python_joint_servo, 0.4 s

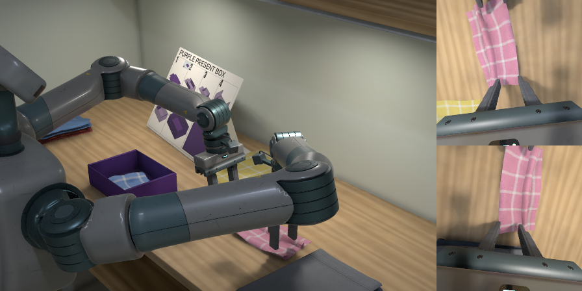R joints 106 43 -110 104 -80 71 -32, 616 -212 842, 6 12 -99, 100 0 6, 48. L joints 100 19 -100 97 -84 74 -13, 607 -5 843, 6 -12 -99, -100 1 -6, 48. Torso joints 565. Base. Camera -381 -1306 1754, 54 73 -41, 79 -61 -3
right.servo_j([1.856, 0.742, -1.925, 1.820, -1.396, 1.237, -0.554])
right.gripper.move(0.048)
left.servo_j([1.741, 0.325, -1.749, 1.697, -1.461, 1.297, -0.225])
left.gripper.move(0.048)
torso.move(0.565)
base.move(0.000, 0.000, 0.000)

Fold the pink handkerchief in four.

right.servo_j([1.858, 0.751, -1.938, 1.841, -1.394, 1.265, -0.542])
right.gripper.move(0.045)
left.servo_j([1.740, 0.315, -1.760, 1.721, -1.457, 1.315, -0.195])
left.gripper.move(0.045)
